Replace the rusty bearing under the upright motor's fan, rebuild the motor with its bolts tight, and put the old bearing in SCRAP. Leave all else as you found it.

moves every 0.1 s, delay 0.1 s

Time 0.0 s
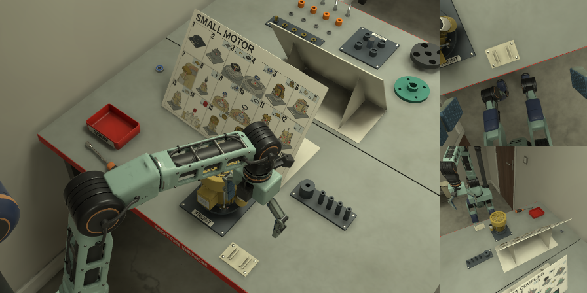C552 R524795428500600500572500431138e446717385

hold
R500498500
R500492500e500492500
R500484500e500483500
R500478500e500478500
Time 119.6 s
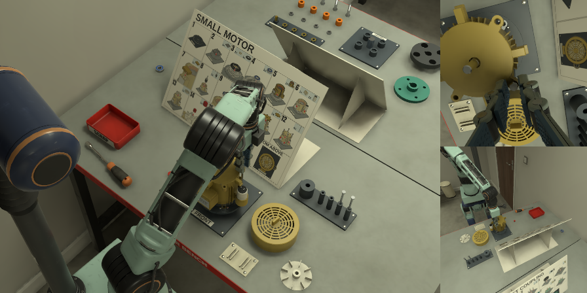C552 R520822486499600500570501572016e499705414

R500500500500558500500
R500500500500558500500
R500500500500558500500
R500500500500558500500
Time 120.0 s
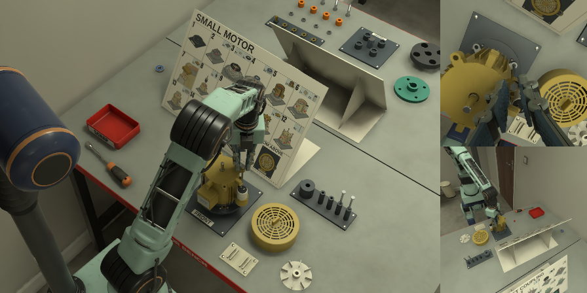C552 R520822486499600500598501483016e491703418

R500500500500559500500
R500500500500558500500
R500500500500558500500
R500500500500558500500
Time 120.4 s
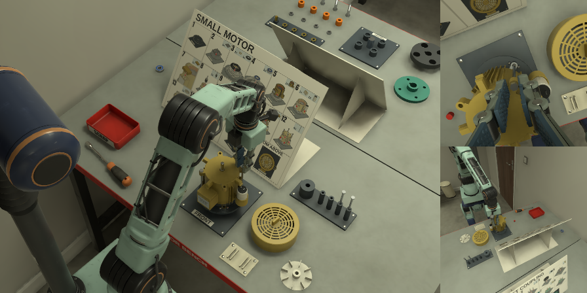C552 R520822487500600500550500413016e486703421

R500500500500558500500
R500500500500558500500
R500500499500559500500e491500505
R500500500500558500500
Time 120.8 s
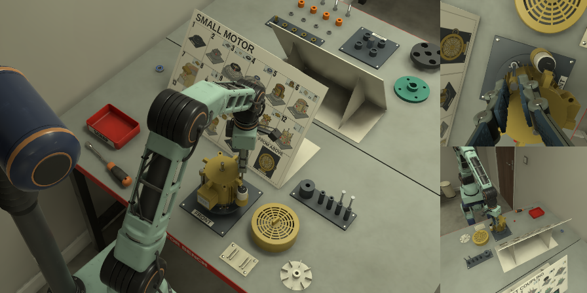C552 R520822487500600500466500406016e481702424

R500500500500558500500
R499500500500557500500
R500500500500557500500
R500500500500554500484
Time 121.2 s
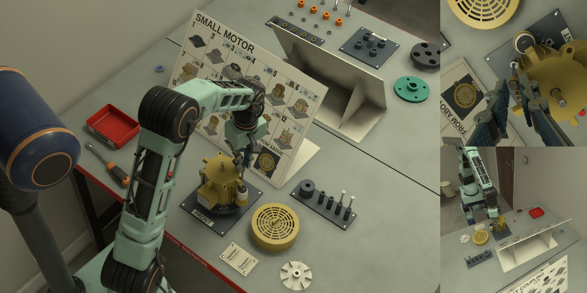C552 R520822487500600500406500466016e476703427

R500500500500534500500
R500500500500512500500
hold
hold
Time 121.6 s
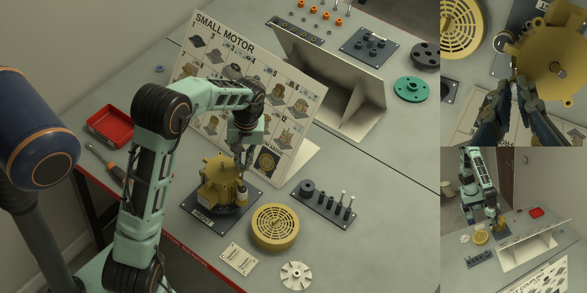C552 R520822487500600500400500507010e475703428

hold
hold
hold
R500500500500476500500
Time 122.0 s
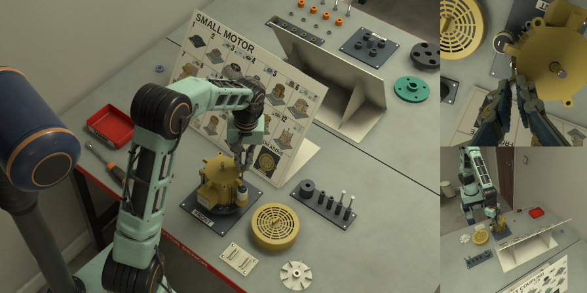C552 R520822487500600500400500507009e475703428

R500500500500451500500
R500500499500442500500
R500500500500443500500
R500500500500441500500
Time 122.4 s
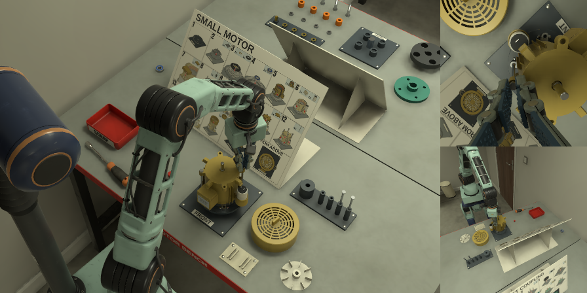C552 R520822487500600500418500443009e479703425

R500500500500442500500
R500500500500441500500
R500500500500442500500
R500500500500442500500e514501492
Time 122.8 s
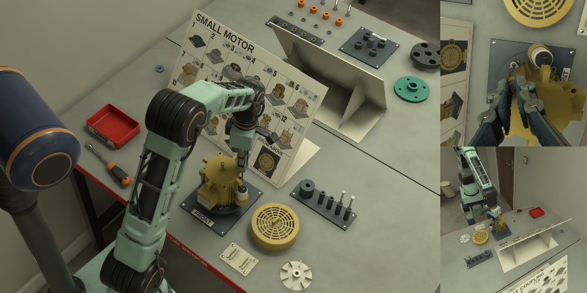C552 R520822486500600500492500400009e484702422

R500500500500442500500
R500500500500442500500
R500500501500442500500
R500500501500442500500
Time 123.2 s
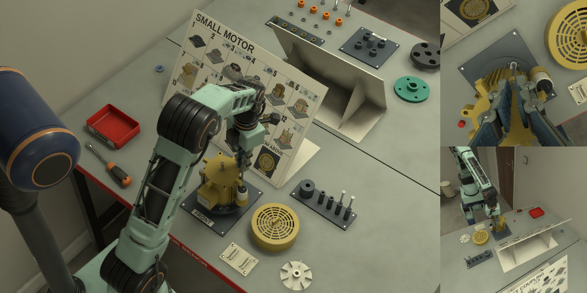C552 R520822486500600500562500422009e488703420

R500500501500441500500
R500500501500442500500
R500500501500442500500
R500500501500442500500
